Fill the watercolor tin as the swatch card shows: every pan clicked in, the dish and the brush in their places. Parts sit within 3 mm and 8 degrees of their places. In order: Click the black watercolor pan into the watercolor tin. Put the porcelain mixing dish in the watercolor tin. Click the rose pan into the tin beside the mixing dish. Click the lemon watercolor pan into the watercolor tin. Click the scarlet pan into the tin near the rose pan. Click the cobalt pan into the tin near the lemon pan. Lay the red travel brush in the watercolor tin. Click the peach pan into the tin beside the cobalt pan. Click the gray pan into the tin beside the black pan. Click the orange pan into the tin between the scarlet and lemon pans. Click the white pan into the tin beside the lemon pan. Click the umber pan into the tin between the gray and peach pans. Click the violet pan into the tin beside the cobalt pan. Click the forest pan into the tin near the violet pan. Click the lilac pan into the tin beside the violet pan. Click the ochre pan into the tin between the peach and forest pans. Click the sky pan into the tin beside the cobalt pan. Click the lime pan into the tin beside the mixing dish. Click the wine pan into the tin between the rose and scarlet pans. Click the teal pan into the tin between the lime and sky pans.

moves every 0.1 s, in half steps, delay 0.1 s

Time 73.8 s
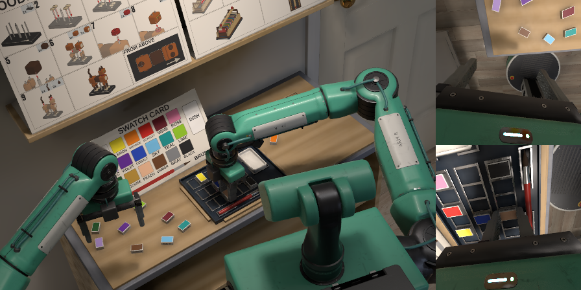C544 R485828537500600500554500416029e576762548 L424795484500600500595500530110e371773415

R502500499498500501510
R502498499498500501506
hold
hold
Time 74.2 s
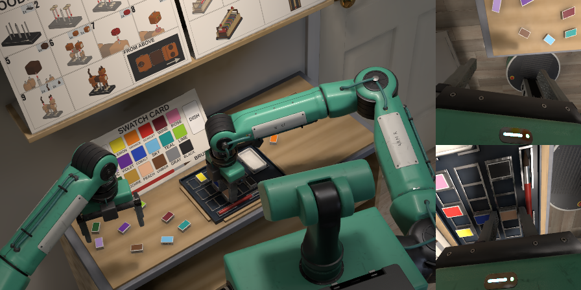C544 R485828537500600500554499416035e577761548 L424795485500600500595500530110e371773415

hold
hold
hold
R502480499
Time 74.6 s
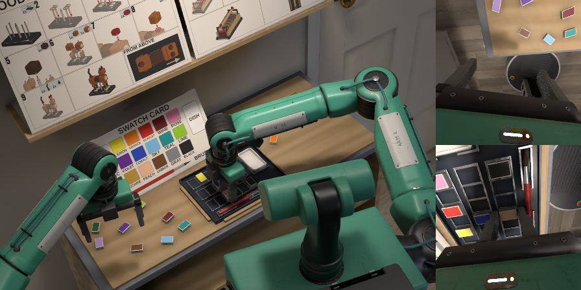C544 R485828537500600499554499416035e577761548 L424795485500600500595500530110e371773415

R503462501
R511468513
R522486532500500500509
R535496556500502500500
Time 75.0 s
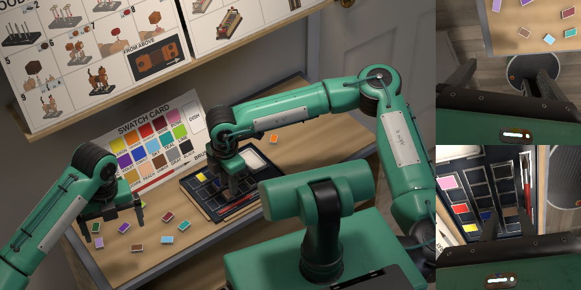C544 R487823541500600499555500416036e580759548 L424795485500600500595500530110e371773415

R543498574
R549498584
R553498589502502499500
R554500591
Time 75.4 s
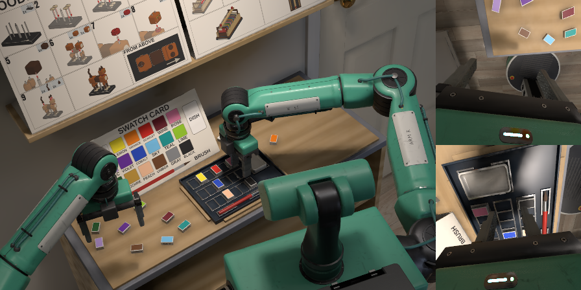C544 R497822559500600500553500415044e589761549 L424795485500600500595500530110e371773415

R554500591e532508501
R553500589e530508500
R553498589503502501500e522508501
R553502589
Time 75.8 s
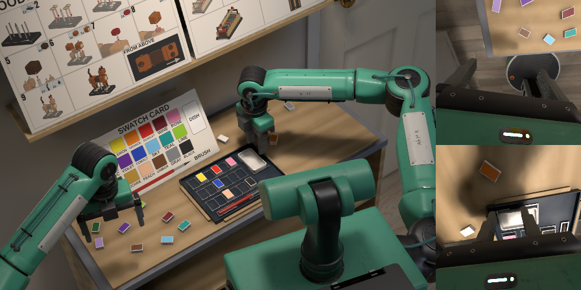C544 R508823579500600500553500415044e596763549 L424795485500600500595500530110e371773415

R554500591500502500500
R554502591
R551502590502502499500
R553502589
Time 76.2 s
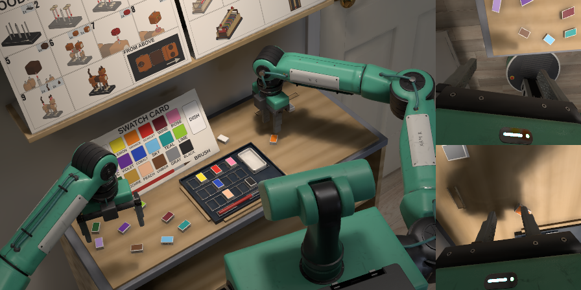C544 R519823600500600499552500414044e598766550 L424795485500600500595500530110e371773415

R553502587
R545504577
R535504562502502499500
R526504542
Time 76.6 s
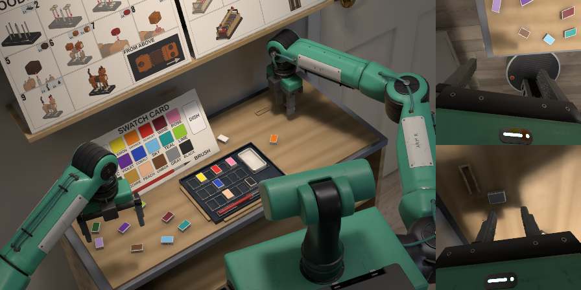C544 R528824615500600499551499414044e596769550 L424795485500600500595500530110e371773415

R518506526
R508506512
R503506503
hold
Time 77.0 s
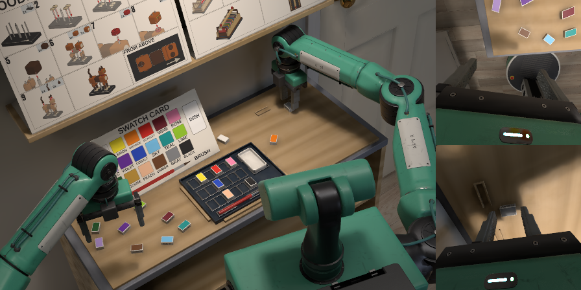C544 R531826621500600500551500414044e593771551 L424795485500600500595500530110e371773415

R501500497
hold
hold
R501508497
R501516497501502502500
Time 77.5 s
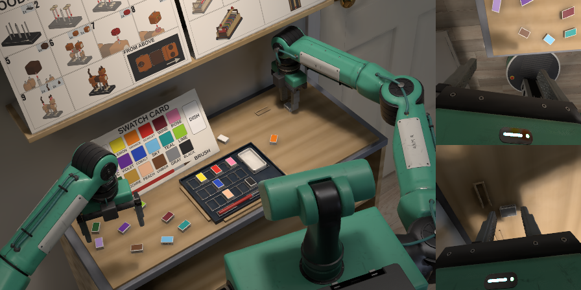C544 R531826621500600500551500414044e593771551 L424795485500600500595500530110e371773415

R501514497
R502506499500500500500
hold
R501500497
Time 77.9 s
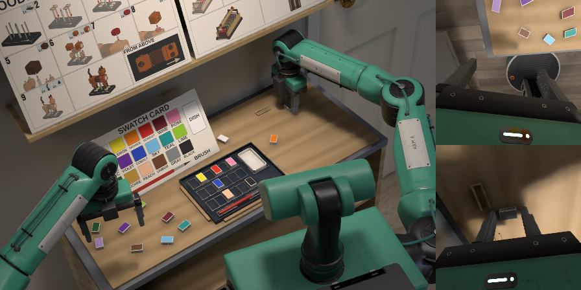C544 R531829621500600500550500413044e594772551 L424795485500600500595500530110e371773415

R503500497500500500474
hold
hold
hold
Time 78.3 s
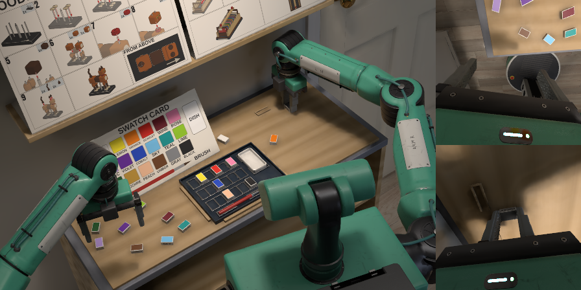C544 R531829621500600500550500413029e594772551 L424795485500600500595500530110e371773415

R501494497
R502480499
R501468496
R493472481
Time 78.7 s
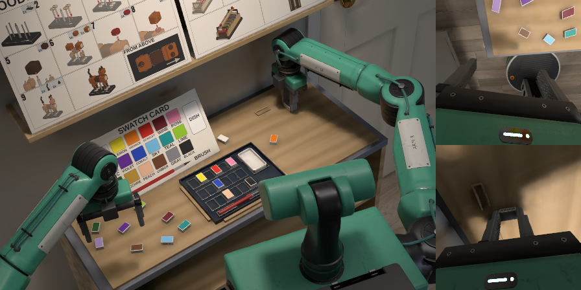C544 R531826620500600500550500413029e594771551 L424795485500600500595500530110e371773415

R485482463
R475490441500498500500
R465490421e521480494
R459492409
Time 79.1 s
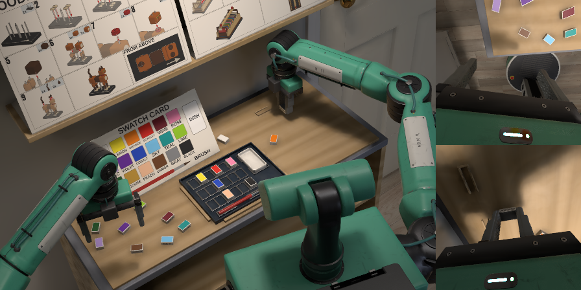C544 R527823611500600501551501414029e597769550 L424795485500600500595500530110e371773415

R457492403498498501500
R457494403
R454494402
R454496402
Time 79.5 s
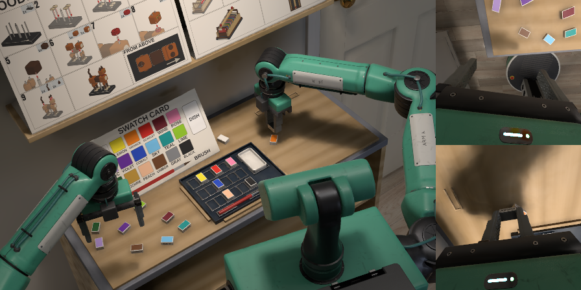C544 R516822587500600501552501414029e601764549 L424795485500600500595500530110e371773415

R454496402498498501500
R456496401
R457498403498498501500
R457498403e468486499
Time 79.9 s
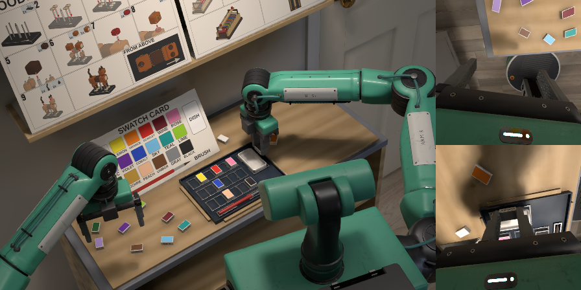C544 R506822566500600500553500415029e597762549 L424795485500600500595500530110e371773415

R457498405
R461500416
R469502431498498501500
R481504452
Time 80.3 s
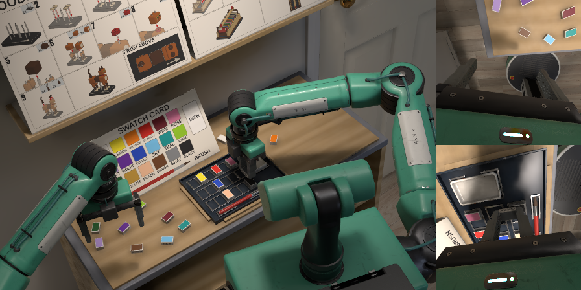C544 R497823547500600500553500415029e589759549 L424795485500600500595500530110e371773415

R489508470501498502500
R496516484
R500520494
R502512499
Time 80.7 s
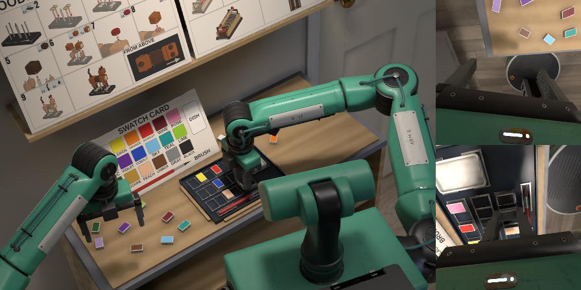C544 R495826543500600500554500416029e588761549 L424795485500600500595500530110e371773415

hold
hold
R502500499
R500504500
R500508500
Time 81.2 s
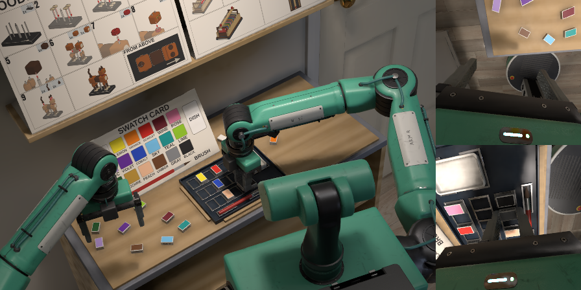C544 R495827543500600500554500416029e587761549 L424795485500600500595500530110e371773415

R502510499
R504514499
R504516499
R504518499
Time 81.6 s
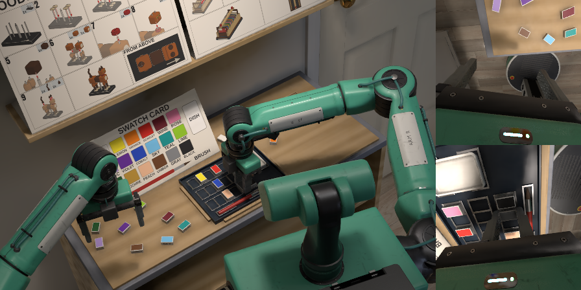C544 R495828544499600501554501416029e587762549 L424795484500600500595500530110e371773415

hold
R502508499
R504498499500500500510
R504496499500500500506
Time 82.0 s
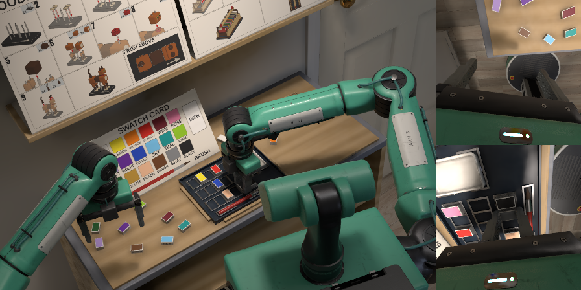C544 R495829544500600501554501416030e587762549 L424795485500600500595500530110e371773415

hold
hold
hold
hold
R502480499
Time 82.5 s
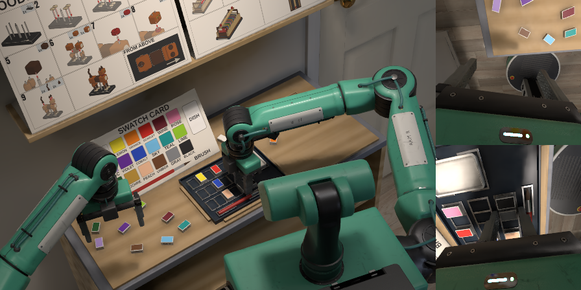C544 R495828544500600500554500416035e587762549 L424795485500600500595500530110e371773415

R503462501500502500500
R509466514500512500500
R520482533500524500509e518488498
R533494556500532500500
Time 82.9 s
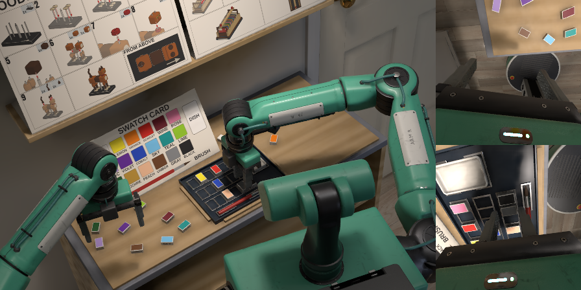C544 R496823546500600501549500413038e590759549 L424795485500600500595500530110e371773415

R542498574500536500500
R548502587500538500500
R551504590500538500500
R551504590500536500500
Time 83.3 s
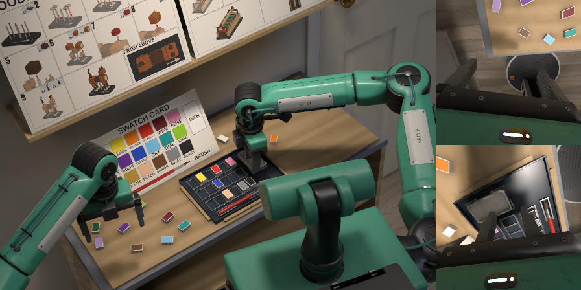C544 R505823563500600500523500403044e598760549 L424795485500600500595500530110e371773415

R551504588500536500500
R545506579502538499500
R538510565502536499500
R526510544502532499500e502502499
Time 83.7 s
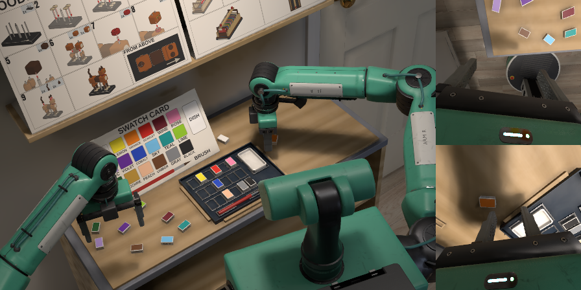C544 R515824582500600500495500400044e602763549 L424795485500600500595500530110e371773415

R518512527502526499500
R508518512500514500500
R503524503
R501516497
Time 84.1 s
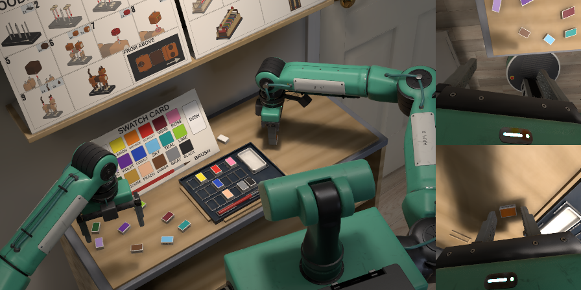C544 R518827587500600500479500402044e602763549 L424795485500600500595500530110e371773415

R501504497
hold
hold
R502498499500500500474
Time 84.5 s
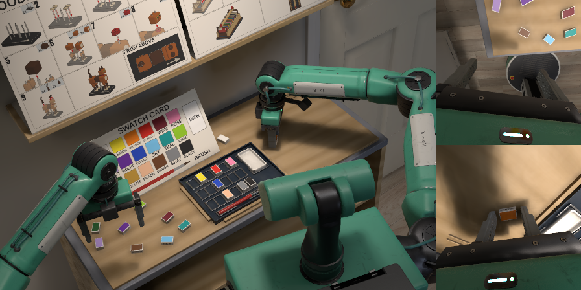C544 R518829587500600500479500402044e602764549 L424795485500600500595500530110e371773415

hold
hold
hold
R501490497
